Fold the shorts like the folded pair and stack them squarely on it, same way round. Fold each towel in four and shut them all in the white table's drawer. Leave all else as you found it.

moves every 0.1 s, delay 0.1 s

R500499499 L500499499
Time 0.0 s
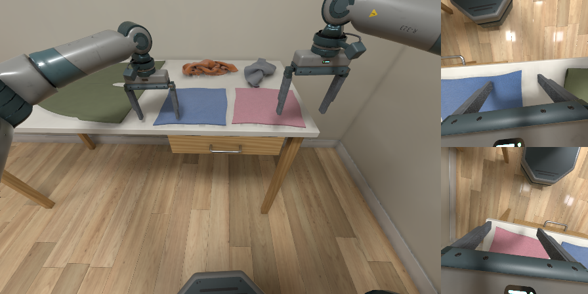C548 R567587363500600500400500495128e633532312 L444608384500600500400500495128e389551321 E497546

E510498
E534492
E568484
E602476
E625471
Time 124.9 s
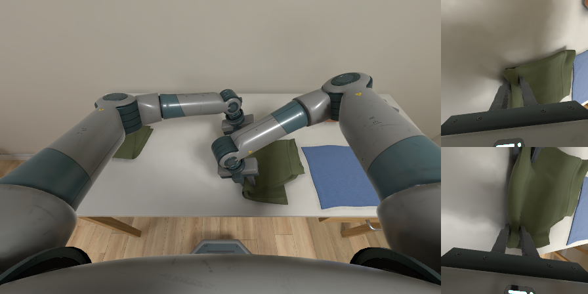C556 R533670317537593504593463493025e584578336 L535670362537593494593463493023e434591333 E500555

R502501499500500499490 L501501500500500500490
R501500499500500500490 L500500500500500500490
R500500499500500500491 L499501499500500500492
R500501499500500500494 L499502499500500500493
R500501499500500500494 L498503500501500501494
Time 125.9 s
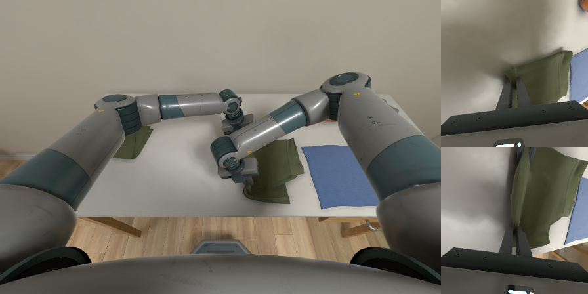C556 R533670317538592505592462493009e583578337 L536670362538592493592462493011e433592333 E500555

hold
hold
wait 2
R501492501500500503500 L499492502500500503500
R502482503500500505500 L500482504501500505500
R503473505500500506500e522476500 L502472506501500507500
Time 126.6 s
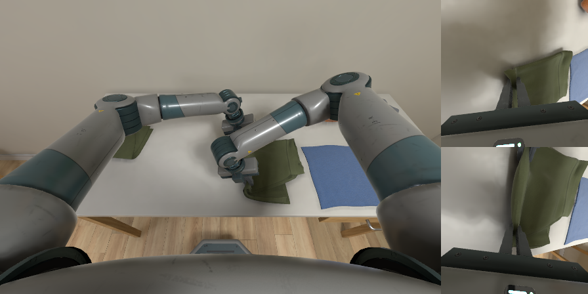C556 R533668317537593505593463493009e585576337 L536669362537593493592462493011e434590334 E500555

R504468506500500506500 L503468506501500507500
R503466505500500506500 L504465506501500507500
R503466505500500506500 L503465506501500506500e517471508
R503466505500500506500 L503465506501500506500
R504466506500500506500 L503466506501500506500
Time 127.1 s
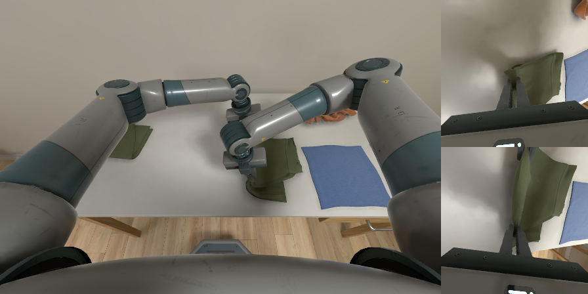C556 R534656320529596505596472493009e594566335 L537656364528596495596472493010e440579337 E500555

R504467506501501506500 L503466506500500507500
R503467506501501506500 L503466506500500507500
R503467505500500506500 L503465506500500507500
R503466505500500506500 L503466506501500506500
R503467505500500506500 L503466505501500506500
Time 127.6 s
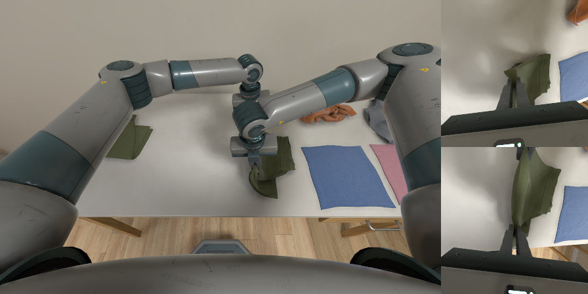C556 R536643322520598505598480493008e604557332 L539643367519598495598481493010e448569339 E500555

R503468505500500506500e523478489 L503468505501500506500
R502477503 L502477503e515483500
hold
L499494500
hold
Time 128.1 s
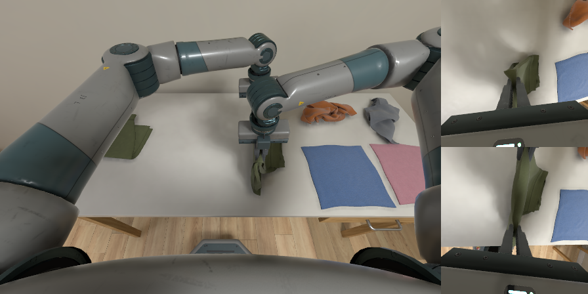C556 R537633324514599505599487493008e610550330 L540634369513599495599487492010e452562339 E500555

hold
R499499499
hold
hold
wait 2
R497484500 L497484500
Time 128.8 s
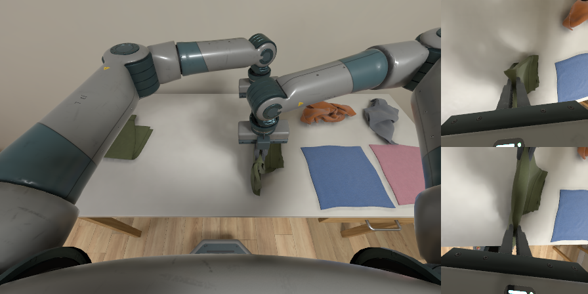C556 R537634324514599505599486493008e610551330 L540634369513599495599487493010e452563339 E500555

R495469501500500501500 L495469501500500501500
R492457502 L493456502
R491454502500499502500 L490454502500499502500
R492457503500495501500 L484456503500495501500e493472501
R495460504500490501500 L478459505500490501500e487474501
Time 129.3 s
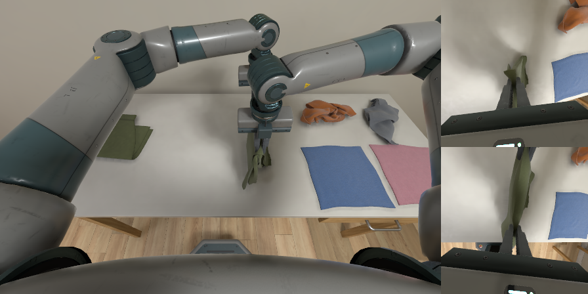C556 R535619326512599506599488494008e610541329 L537619370511599496599489494010e451554340 E500555

R496464506500486501500 L473464506500486501500
R496467507500484501500 L471467505500484501500
R495473508500483501500 L470473505500483501500
R494478509500483501500 L469477505500483502500
R491482511500483501500 L466482506499483502500
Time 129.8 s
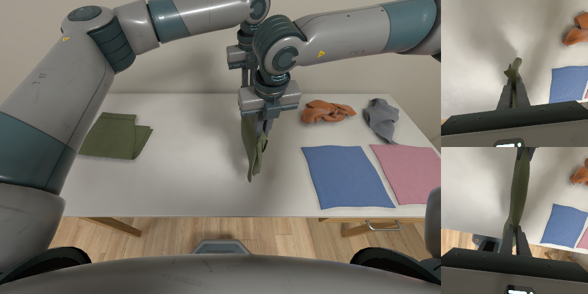C556 R533606329509599508598490515008e611534327 L526606373510599498598490515010e441546339 E500555

R488484512500484501500 L463484507499484502500
R484486514500484501500 L458485508499484501500e468490496
R480486516500484502500 L455486508500484501500
R476487519500483502500 L452487509500483501500
R474487520500483502500e483497507 L451487510500483501500
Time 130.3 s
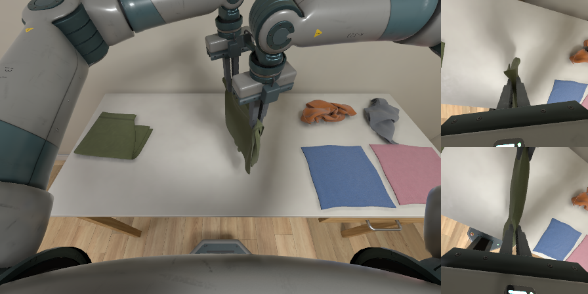C556 R527600335505599509592492538008e608533328 L509600376509600500592492538010e428541337 E500555

R473489522500483501500 L450488510499483501500
R472490523500483501500 L449490511499483501500
R471492525500483501500 L449492510499483501500
R471494525500483501500 L450493510499483501500e469497491
R472495526500484502500 L452494510499483502500e473496491
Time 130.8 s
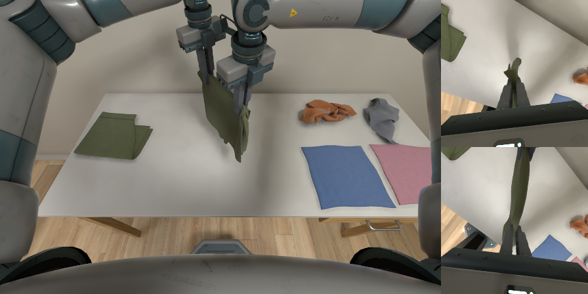C556 R516597345501600509581494559008e599532332 L489597381508600501581493559010e413540334 E500555

R474497526500484502500 L454495509499483502500e475497491
R475498527500484502500 L457497509499483502500e477499491
R476498527500483501500 L458498509499484501500e477501491
R476498528500483501500 L459499509499484501500e480501492
R476499529500483501500 L459499509500483501500
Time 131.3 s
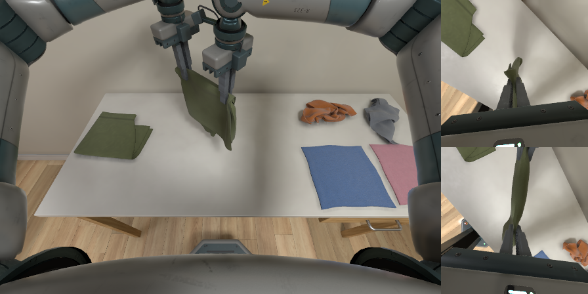C556 R505596357498600508565496576008e590534335 L471596385506600501565496576010e402538330 E500555

R476499530499483501500 L460499509500483501500
R475499530499483501500 L461499509500483501500
R475499531500484501500 L462499509499483501500
R475500532500484501500 L463499509499483501500
R475500533500484501500 L464499509499483501500
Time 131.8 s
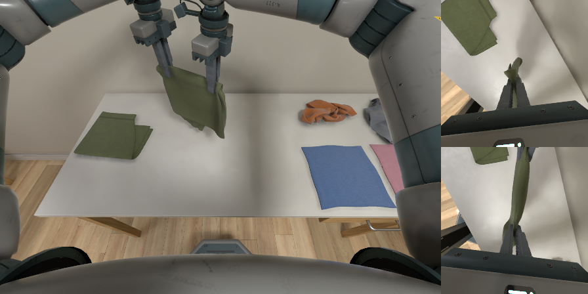C556 R495596370495600505545498589008e578537338 L455596389504600501545497589010e395539326 E500555

R474500533500483501500 L464499510499483501500e491500495
R474500534500483501500 L465500510499483501500e493499496
R473500535500483501500 L466500511499483501500
R473501536499483501500 L467500511499483501500
R474501534500484501500 L469500510499484501500
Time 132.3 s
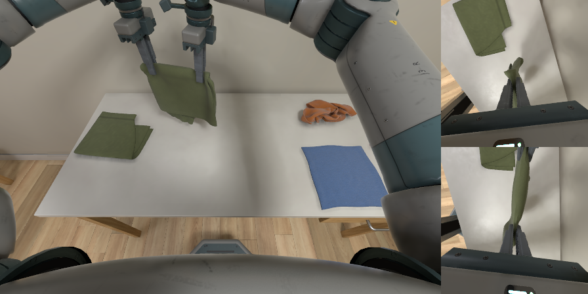C556 R484597385493600501523500597008e561539339 L440597394503600500523500597010e390539323 E500555

R482500524500489500500 L479500507500489500500
R491499512501494500500 L489500503
hold
hold
hold
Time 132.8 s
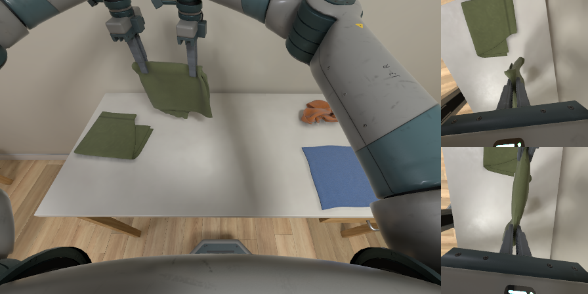C556 R479597391493600501513500599008e551540338 L435598396504600500513500599010e389540323 E500555

R502499499
hold
hold
R502499498 L502498498
hold
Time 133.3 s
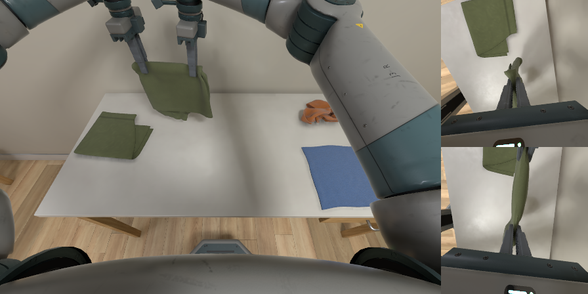C556 R479597391493600501513500599008e551540338 L435598396504600500513500599010e389540323 E500555

hold
hold
R502499498
hold
hold
